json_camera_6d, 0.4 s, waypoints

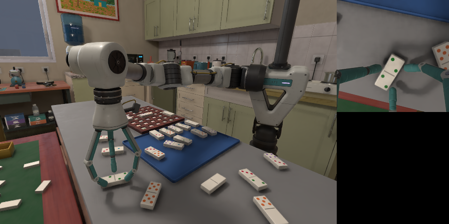R -140 169 453, -2 95 30, 38 29 -88, 49, tips 0 -31 199, 27 15 200, -27 15 199. Base. Camera 330, 2 -95 -30
{"arm": {"position": [-0.140, 0.169, 0.453], "rotation": [0.923, -0.099, 0.371, 0.383, 0.287, -0.878], "gripper": 0.049, "thumb": [0.000, -0.031, 0.199], "index": [0.027, 0.015, 0.200], "middle": [-0.027, 0.015, 0.199]}, "base": [0.000, 0.000, 0.000]}

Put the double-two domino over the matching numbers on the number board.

{"arm": {"position": [-0.141, 0.179, 0.454], "rotation": [0.923, -0.099, 0.371, 0.383, 0.288, -0.878], "gripper": 0.048, "thumb": [0.000, -0.030, 0.199], "index": [0.027, 0.015, 0.200], "middle": [-0.026, 0.015, 0.199]}, "base": [0.000, 0.000, 0.000]}
